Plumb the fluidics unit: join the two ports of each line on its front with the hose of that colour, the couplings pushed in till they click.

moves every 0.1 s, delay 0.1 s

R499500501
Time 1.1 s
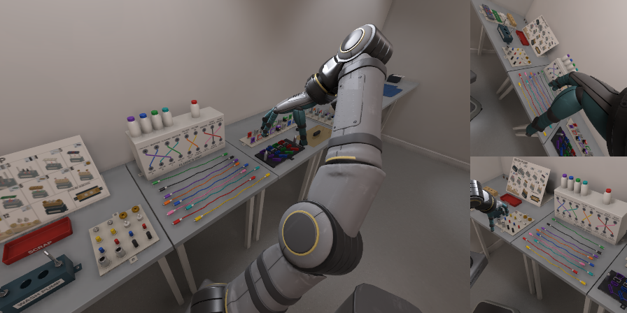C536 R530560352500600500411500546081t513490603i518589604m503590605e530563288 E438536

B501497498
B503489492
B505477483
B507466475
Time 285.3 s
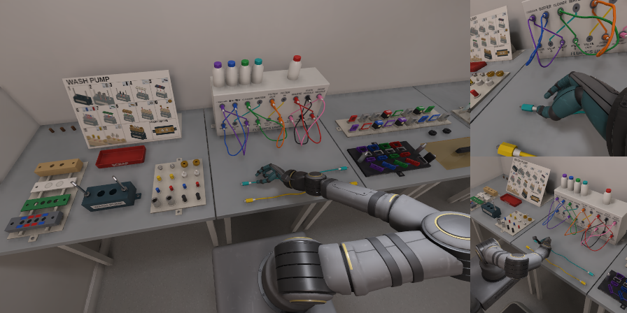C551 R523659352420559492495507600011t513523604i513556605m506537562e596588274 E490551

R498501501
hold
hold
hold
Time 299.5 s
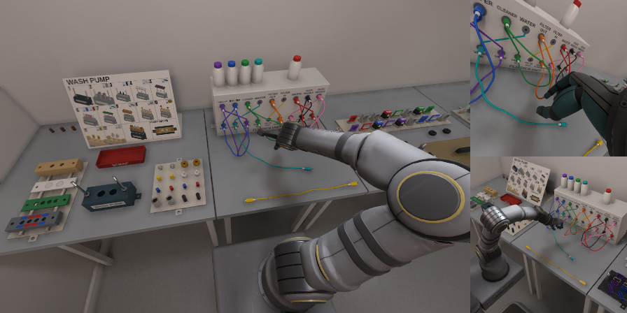C551 R541633372485597516551493586011t512523604i513556605m505537562e562552276 E490551

R532518491494492480500
R531519490494493480500
R531519491493493480500
R531519491491493481500
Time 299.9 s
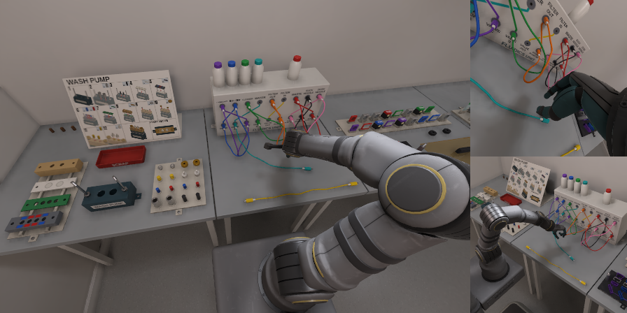C551 R553640368508599509541488591011t512523604i513556605m505537562e560551277 E490551

R532519491490493481500
R532519491489492482500
R531519491489492481500
R527519495489492481500
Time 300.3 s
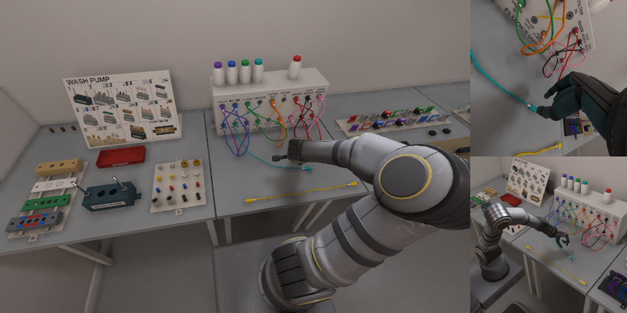C551 R565646365530596499530491595011t512523604i513556605m505537562e560552281 E490551

R522518499490492481500
R514517507490492482500
R508516513490491482500e515520530
R501514518490492483500e512522533
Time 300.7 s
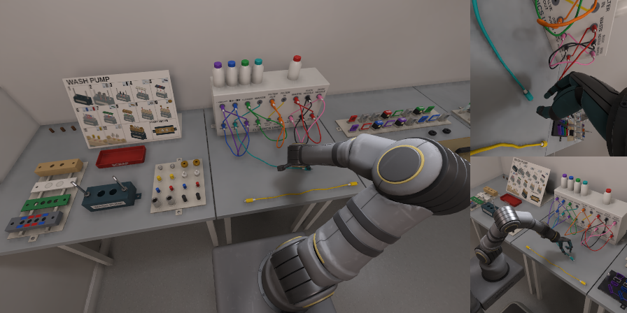C551 R573652365550586492519498598011t512523604i513556605m505537562e564556287 E490551

R498514518491492484500
R498512516493494488500
R499511512495495491500
R502509507497497495500
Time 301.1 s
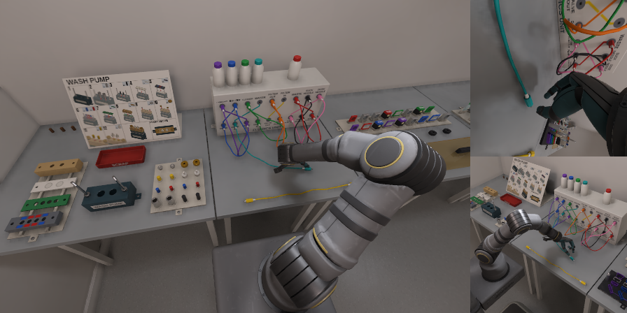C551 R573656370566575489510505599011t512523604i513556605m505537562e568563298 E490551

R502507503
R503504501
R502502500
hold
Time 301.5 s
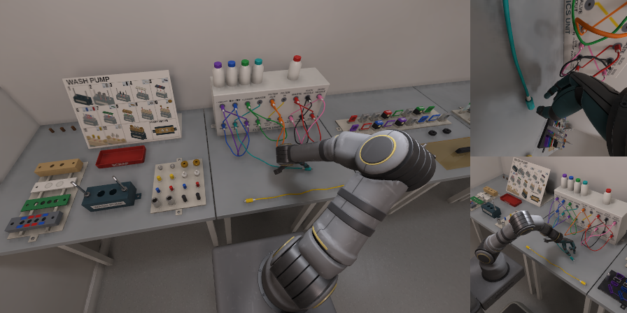C551 R574659371568572489509507599011t512523604i513556605m505537562e568565301 E490551

R501501500
hold
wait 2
R496498499500499500500
R492497498500497500500
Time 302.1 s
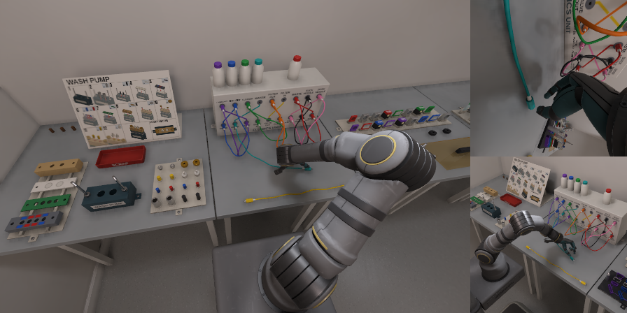C551 R574659371568572489509507599011t512523604i513556605m505537562e568566301 E490551

R486496497500494500500
R484496497500492500500
R484497497500492500500
R488499497500493500500
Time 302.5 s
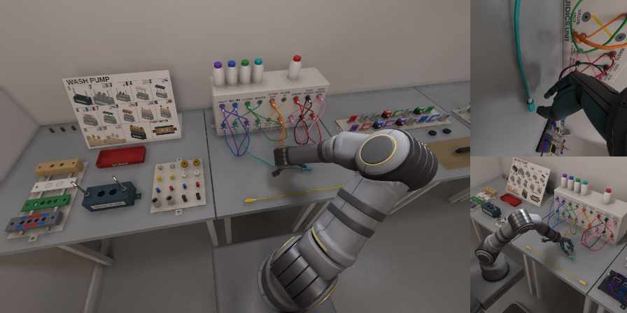C551 R570658370569572494502507600011t512523604i513556605m505537562e567564300 E490551

R494502498
R499504499
R502504500
Re505504501
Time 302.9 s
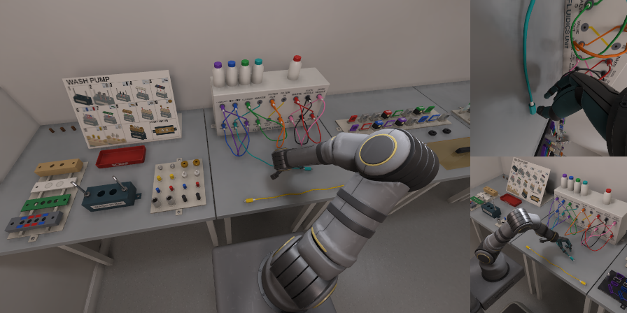C551 R567658370569572497497507600011t512523604i513556605m505537562e566563300 E490551

hold
hold
R501500500
hold
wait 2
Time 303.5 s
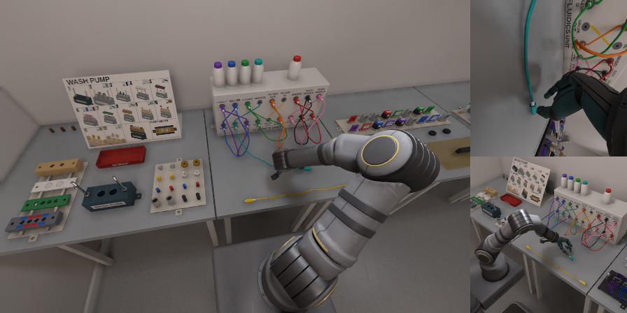C551 R568659370569572497497507600011t512523604i513556605m505537562e567564300 E490551

R502503501
R505506500
R508510500
R509513499
R508514500
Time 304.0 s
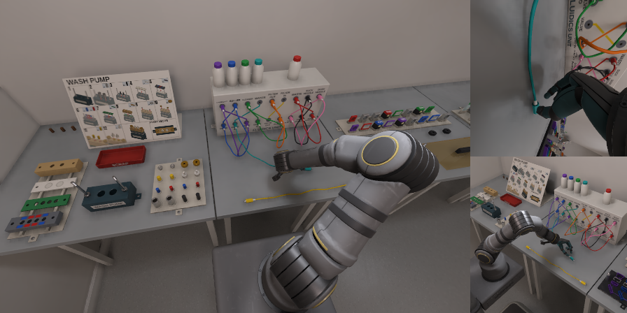C551 R570661370569572497497507600011t512523604i513556605m505537562e568565301 E490551

R506513500
R503510500
R502506500
hold
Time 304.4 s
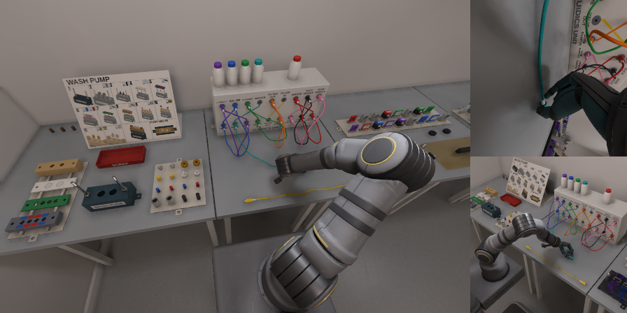C551 R572665370569572497497507600011t512523604i513555605m505537562e570568302 E490551

hold
Rt500502500i500498500
R500502500t500504500i500496500
Rt500504500
Rt500504500i500495500
Rt500503500i501495500
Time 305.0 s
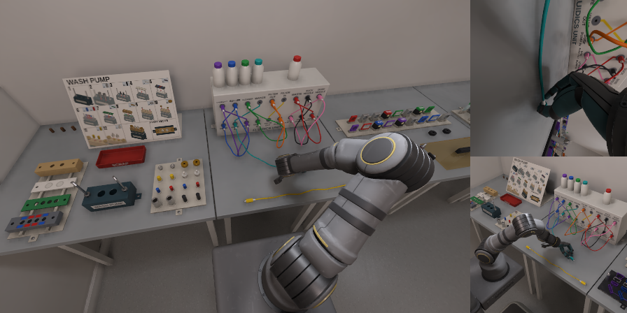C551 R572666370569572498497506600007t513526604i513554605m505537562e570568303 E490551

Rt500503500i501494500
Rt500503500i501493499
Rt500504500i501492499
Ri501492499
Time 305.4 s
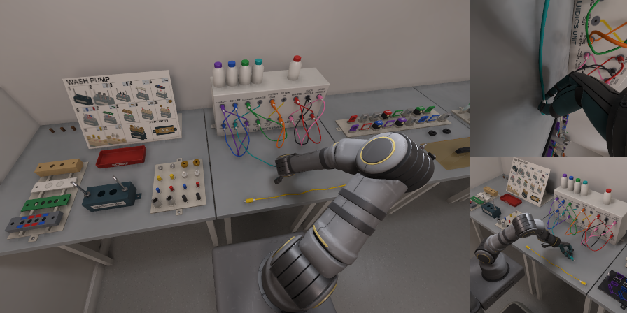C551 R571665370569572498497506600003t513529604i513552606m505537562e570568303 E490551

Rt500504500i501492499
Rt500504500i501492499
Rt500502499i501493498
Rt501506497i502490496m500500497
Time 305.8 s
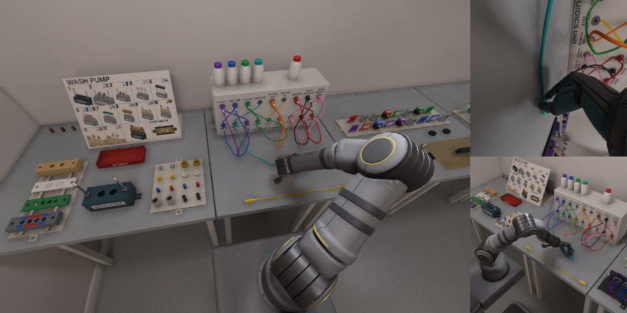C551 R572665370569572498497506600000t513532605i513549607m505537562e570568303 E490551

hold
Rt501508498i502489497
Rm500500497
hold
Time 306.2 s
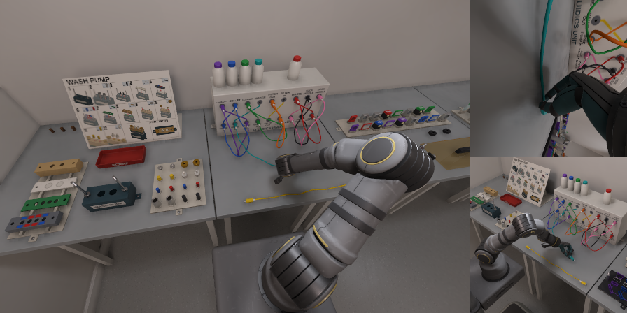C551 R572665370569572498497506600000t513532604i513547606m505537560e570568303 E490551

Rm500500497
hold
Ri502489496m500500497
hold
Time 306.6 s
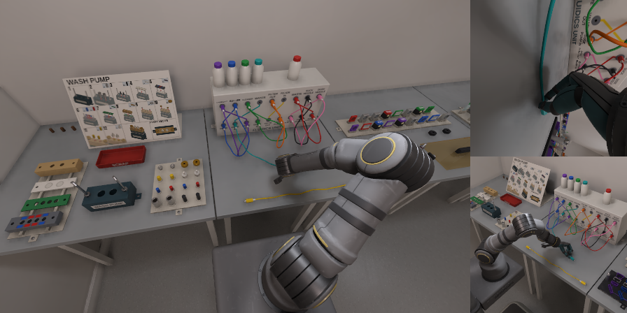C551 R572665370569572498497506600000t513531605i513547606m505537557e570568303 E490551

R500500500
R499496499
R496489499500498501500
R493479498501495503500t500508498i501491497e495483481
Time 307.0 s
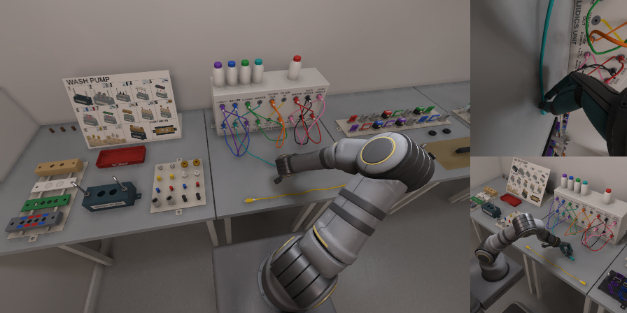C551 R571665370569572497497507600000t513531605i514546606m505537555e570568302 E490551

R489469497503490506500t500506499i501492498m500500501
R485460495504485510500t500506498
R481453493505479513500m500500502e470458442
R477450491505474515500t500507498e460461437
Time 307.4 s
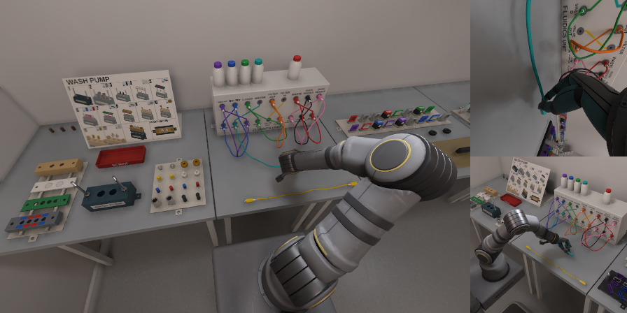C551 R568656369564576506487503599000t513531605i513546606m505537555e567559293 E490551

R477454491503472515500
R477459492500472514500t500510497i501491497
R478460501498471513500
R477459512497470511500t501511497i502490497m500500499
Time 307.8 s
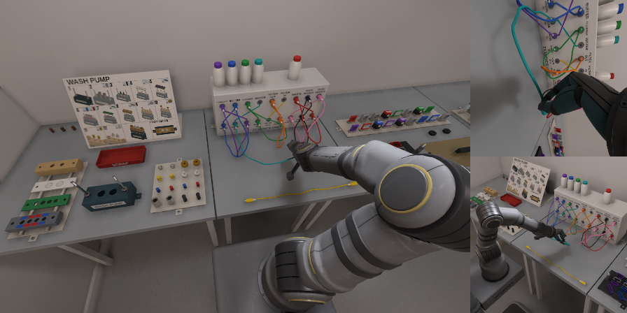C551 R559640367545585527457494590000t513530605i514545606m505537556e556549273 E490551

R476459526497468509500
R474462538496466507500m500500498
R473466546496466503500
R472469549496466499500
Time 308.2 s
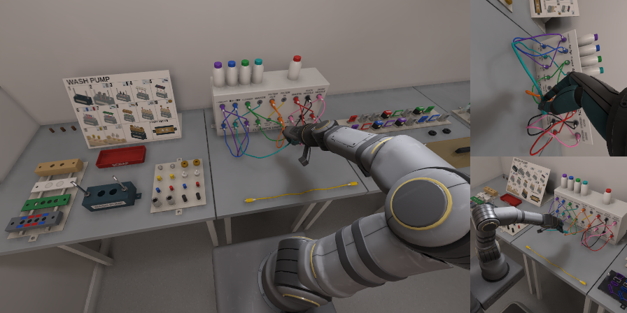C551 R550626374523591536428491569000t513531605i514545606m505537555e558550272 E490551

R472471549498467495500
R472472549499468491500
R473477547502469488500
R475482543505470487500
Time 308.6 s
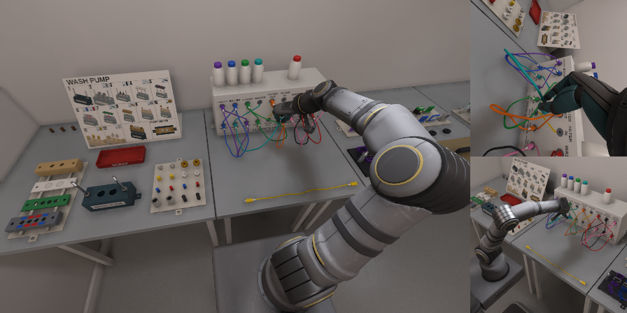C551 R540616391511591539407496535000t513531605i514545606m505537554e563556289 E490551

R480493536507470486500
R486503529510471486500
R491515523512472486500
R495523518514473486500
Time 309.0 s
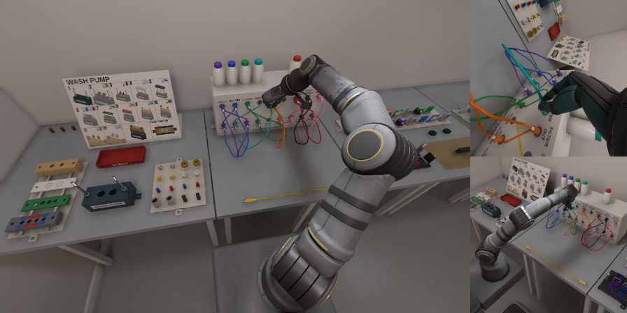C551 R533612404510587549401511500000t513531605i514545606m505537554e562565306 E490551

R497525515513475488500t501510497
R498524513512477490500t500508498i500493498
R498518512510482493500m500500501
R498512510507488495500m500500502
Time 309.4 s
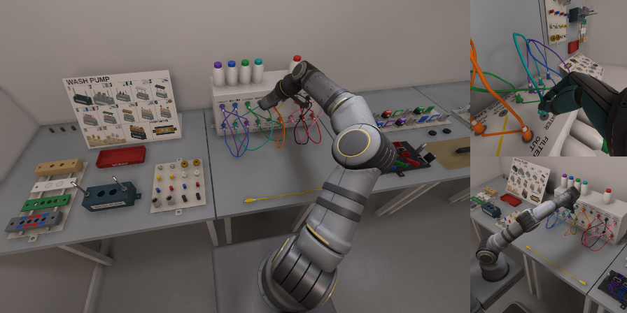C551 R531620410504577564408528473000t513530605i514545606m505537554e563572312 E490551

R499506508504494498500i501492498
R499502505
hold
hold
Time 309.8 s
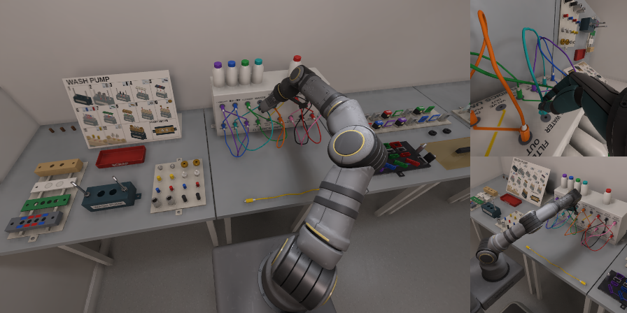C551 R531623413500572569412533465000t512531605i514546606m505537556e563575315 E490551

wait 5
R500499501
R500498502
R500498503
R499499504
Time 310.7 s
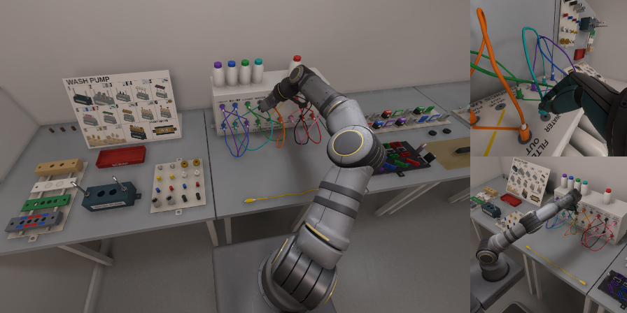C551 R530623414500572569412533465000t512531605i513546606m505537556e563576315 E490551

R499499505
R499500506
R499500505
R500500505
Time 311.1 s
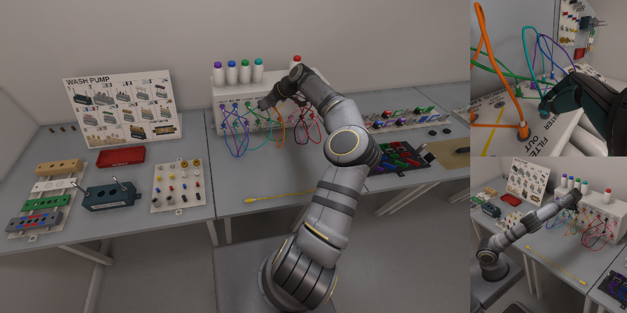C551 R530623415500572569412533465000t512531605i513546606m505537556e561577317 E490551

hold
hold
hold
R496500503t501509497i502491497
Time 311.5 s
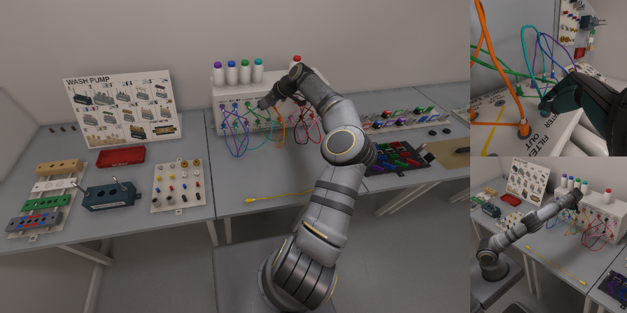C551 R530623417500572569412533465000t513531605i514546606m505537556e561578318 E490551

R494500504t501510497i502490497
R492500504i502489497m500500499
R492501505
R493501506m500500498
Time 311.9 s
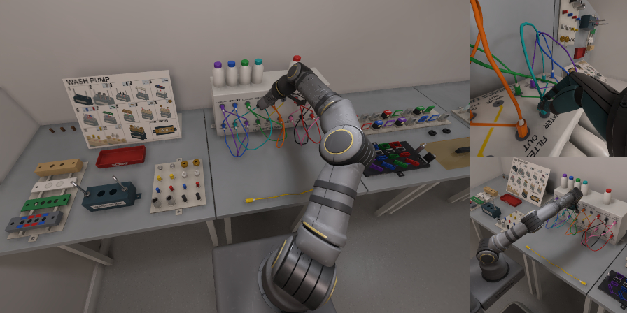C551 R529623417500573569412533465000t514531605i515545606m505537556e560578319 E490551

R495500508
R497500509
R498500509
hold
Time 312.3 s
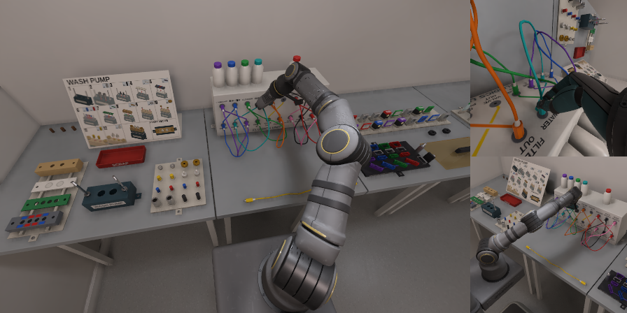C551 R527623418500573569412533465000t517531605i515546606m505537554e558579320 E490551

hold
hold
R498501508
R497501510
R497501512
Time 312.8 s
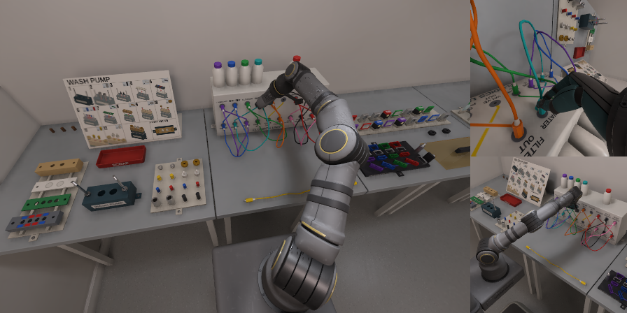C551 R527623418500573568412533465000t518531605i515546606m505537554e558579321 E490551

R497501514
R498502515
R499502515
R500502510
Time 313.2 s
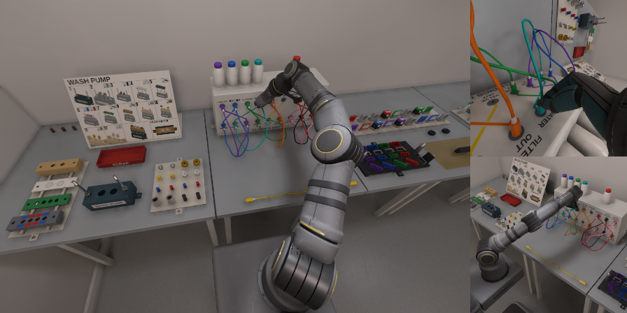C550 R527622420500573568413533464000t519534605i515547607m505537554e556581323 E490551

R500502506502500500500
R500503501
R501503498
R501503497
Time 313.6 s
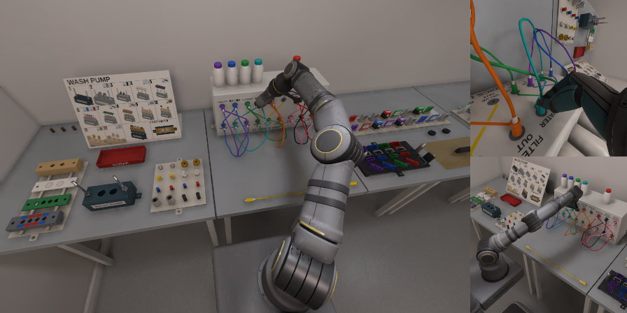C551 R527623420500573569413533464000t519534605i515547606m505537554e557580322 E490551

hold
hold
hold
R500498499
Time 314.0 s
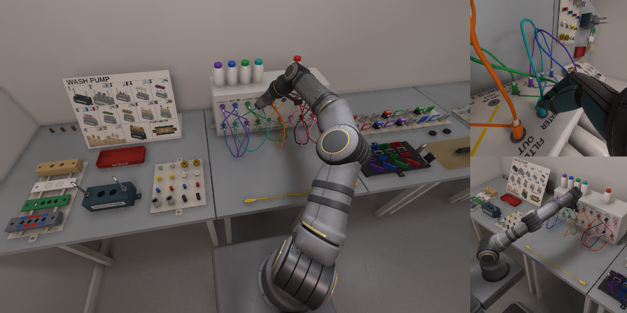C551 R527623418500572569412533465000t516532605i514546606m505537554e559579319 E490551

R500495497t497504498i501494498m500500502
R502491492500501499500t496497499i499503499m500500505
R505487487500502499500t497492499i499509499m500500507
R512487480501506497500t498491500i498511499m500500506
R520491475502511496500i499509500m500500502
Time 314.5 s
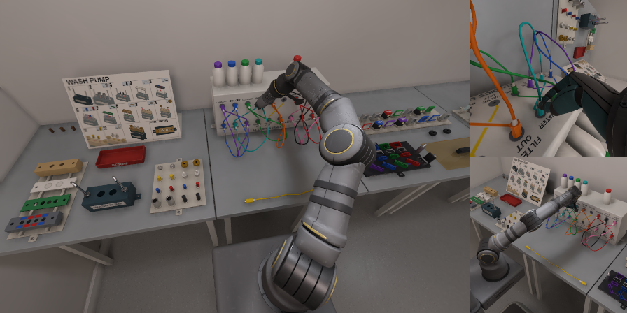C551 R528621416501572569412534466000t513530604i514547605m505537559e560576317 E490551

R530498468502518494500m500500502
R539505463502522492500i500501500m500500501
R545510459502526492500
R548513458501527492500
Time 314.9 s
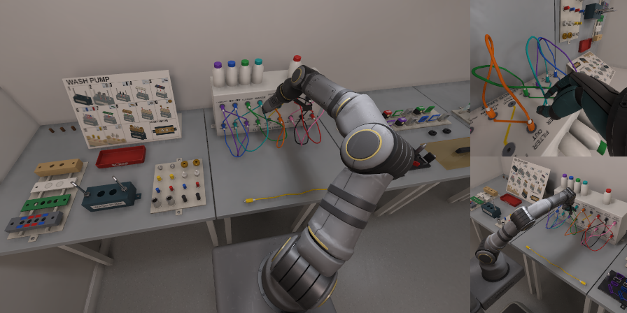C551 R537619406518570570410540483011t512523605i513556605m505537562e563564304 E490551

R549515458500528493500
R550517459500528495500
R549519460500528498500
R549521461500528500500
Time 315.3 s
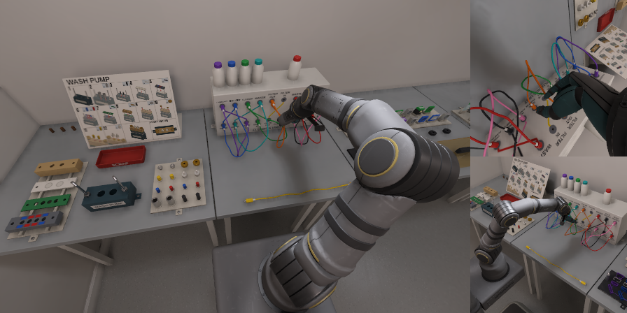C551 R555624392545566560413548513011t512523605i513556605m505537562e557553289 E490551

R548524462501528502500
R548525463502528503500
R548526462504528505500
R549527462505529506500
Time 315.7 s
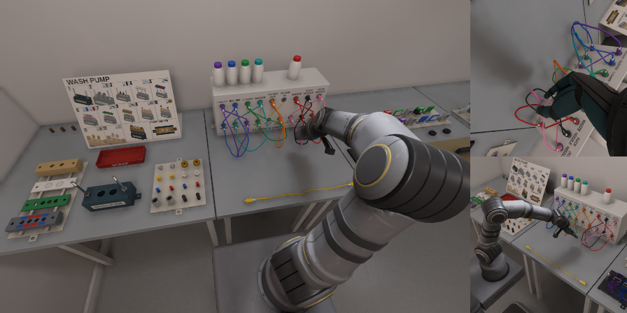C551 R573632378562566543422546542011t512523605i513556605m505537562e552549282 E490551

R549527462508529507500
R549527462510528508500
R548527462512528509500
R547527463514528509500
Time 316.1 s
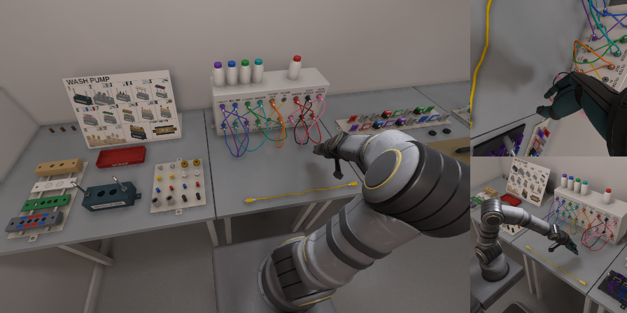C551 R590641364568569526438535570011t512523605i513556605m505537562e555549278 E490551

R541528468515527507500
R534528474515524506500
R524526483512519504500
R515523491509514503500
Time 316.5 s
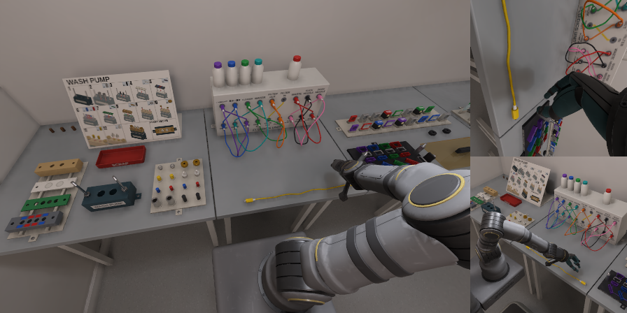C551 R605651352568572516461516591011t512523605i513556605m505537562e568554271 E490551

R509517497505509501500
R505511500
R503506501
R502503501
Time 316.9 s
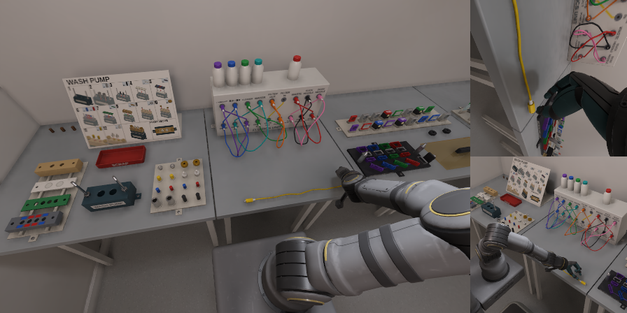C551 R609658350568572513473507596011t512523605i513556605m505537562e576560270 E490551

R501502501500500500500
hold
hold
hold
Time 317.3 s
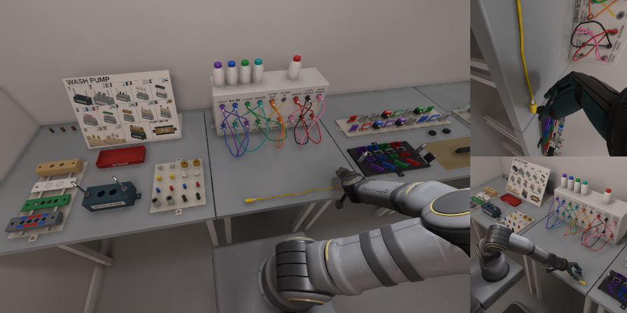C551 R610659350568572513474507596011t512523605i513556605m505537562e577561270 E490551

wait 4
R499500501
hold
hold
R500500501
hold
R501501501
R502504501
R504508501500501500500
R506512502
